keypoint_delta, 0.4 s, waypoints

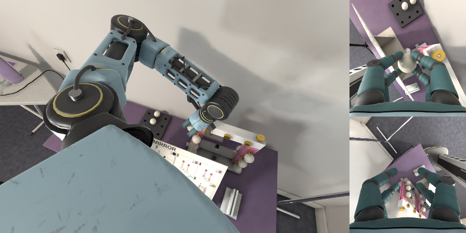R 484 420 -24, 0 100 -1, -84 0 -54, 39, tips 18 -27 131, 19 28 131, -19 27 131, -19 -27 131. L 69 513 297, -24 94 23, 80 5 60, 13, tips 19 13 130, 19 -16 130, -19 -16 131, -19 14 130. Base. Head 52 56. Camera 1603, 0 83 56, 100 0 0

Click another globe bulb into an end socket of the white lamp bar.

R501500499495501499503501503t500500500i500500500m500500500r500500500 L587501408532495515545497548t500491497i500514495m500515494r500486494 B500500500 E499500
